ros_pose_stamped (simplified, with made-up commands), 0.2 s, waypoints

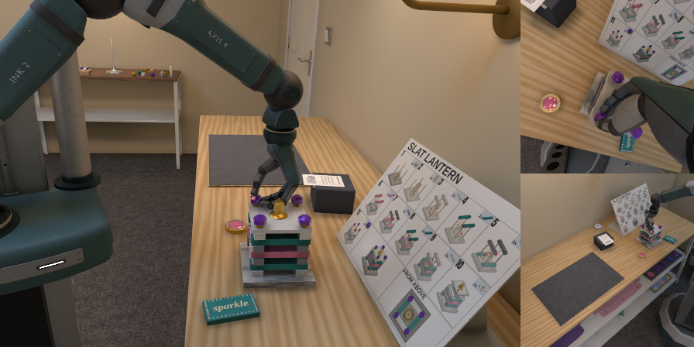R 76 519 156, -39 -46 -80, 51 61 -60, 13, tips 15 33 124, 21 60 125, 4 62 125. Base. Camera 766 121 545, -80 46 -39, 48 88 5
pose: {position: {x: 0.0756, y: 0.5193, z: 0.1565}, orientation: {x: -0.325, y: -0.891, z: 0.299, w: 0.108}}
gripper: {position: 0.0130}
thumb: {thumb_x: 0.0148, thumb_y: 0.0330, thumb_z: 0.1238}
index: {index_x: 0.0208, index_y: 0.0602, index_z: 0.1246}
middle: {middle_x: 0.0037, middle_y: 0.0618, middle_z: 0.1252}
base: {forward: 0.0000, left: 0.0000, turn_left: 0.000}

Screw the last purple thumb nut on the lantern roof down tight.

pose: {position: {x: 0.0756, y: 0.5198, z: 0.1578}, orientation: {x: -0.311, y: -0.895, z: 0.301, w: 0.104}}
gripper: {position: 0.0115}
